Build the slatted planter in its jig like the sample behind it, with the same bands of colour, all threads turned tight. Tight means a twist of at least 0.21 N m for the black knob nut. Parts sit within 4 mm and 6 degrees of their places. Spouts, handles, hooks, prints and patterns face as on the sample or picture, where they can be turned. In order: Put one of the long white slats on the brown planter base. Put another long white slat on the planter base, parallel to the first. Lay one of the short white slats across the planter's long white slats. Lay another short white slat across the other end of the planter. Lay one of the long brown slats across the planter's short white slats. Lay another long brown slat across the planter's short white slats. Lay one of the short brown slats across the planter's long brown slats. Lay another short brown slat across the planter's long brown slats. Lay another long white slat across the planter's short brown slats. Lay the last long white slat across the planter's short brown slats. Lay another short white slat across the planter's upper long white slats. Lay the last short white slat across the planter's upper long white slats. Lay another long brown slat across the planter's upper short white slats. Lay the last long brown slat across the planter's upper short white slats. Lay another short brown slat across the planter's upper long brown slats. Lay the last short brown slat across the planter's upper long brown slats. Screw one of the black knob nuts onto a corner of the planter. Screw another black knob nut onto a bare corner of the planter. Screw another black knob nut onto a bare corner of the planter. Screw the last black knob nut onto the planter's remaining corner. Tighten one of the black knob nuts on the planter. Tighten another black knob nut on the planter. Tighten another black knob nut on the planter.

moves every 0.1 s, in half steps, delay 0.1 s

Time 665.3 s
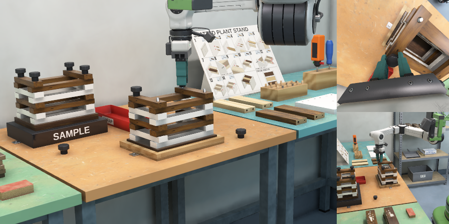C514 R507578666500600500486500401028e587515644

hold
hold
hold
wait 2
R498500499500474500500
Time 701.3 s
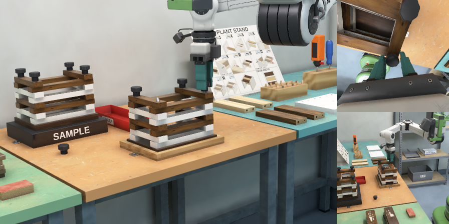C514 R523577647500600500532500595038e604508636

R500500500500384500500
R500500500500384500500
R500498500500384500500
R500498500500384500500
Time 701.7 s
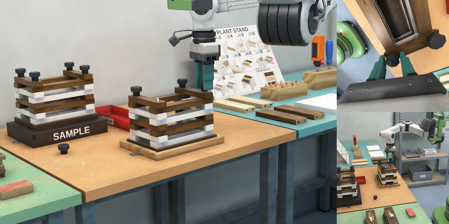C514 R523577647500600500452500588038e604510637

R500500500500384500500
R501500498500384500500
R501500498500384500500
R500498500500384500500
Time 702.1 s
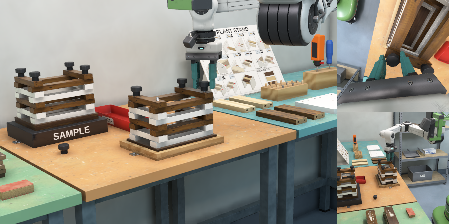C514 R523577646500600500403500524038e605512637

R500500500500384500500
R500500500500384500500
R500500500500384500500
R500500500500384500500
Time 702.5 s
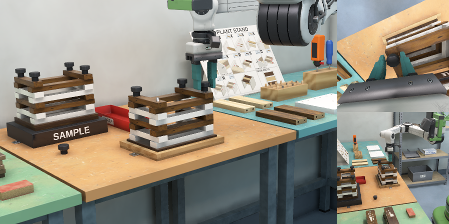C514 R523577647500600500417500444038e605514637

R500500500500408500500
R500498500500452500500
hold
hold
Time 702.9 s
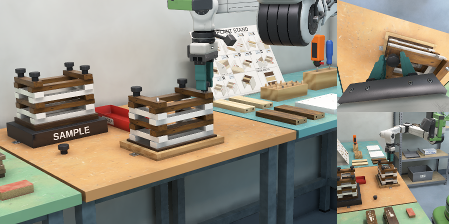C514 R523577647500600500456500410038e605515637

R500500500500502500462
hold
hold
hold
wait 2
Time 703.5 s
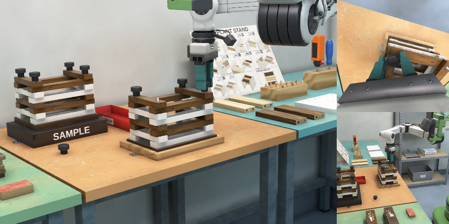C514 R523578647500600500455500410038e605515637

hold
hold
hold
hold
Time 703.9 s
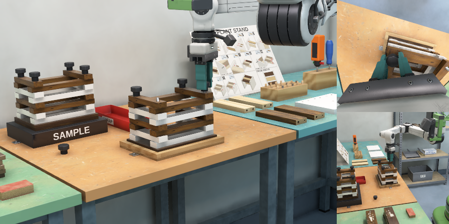C514 R523578647500600500455500410030e605515637

R500498500500524500500
R500498500500568500500e500500500
R500498500500602500500
R500498500500616500500
